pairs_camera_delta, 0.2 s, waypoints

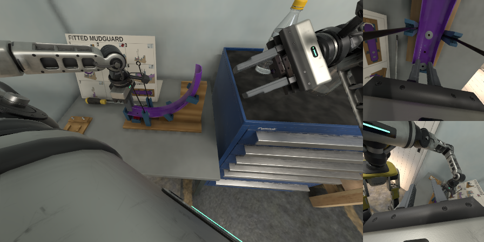R 121 -76 245, -93 36 6, -36 -93 -2, 40. L -220 -63 561, -6 61 79, -7 79 -61, 18. Base. Head 31 53. Camera 1261, 0 -60 -80

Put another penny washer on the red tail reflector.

R: rotation rx=+0.1 ry=-0.1 rz=+0.0 | L: position x=+9 y=+4 z=+5 grip=-6 | base forward=+0 left=+0 turn_left=+0.0
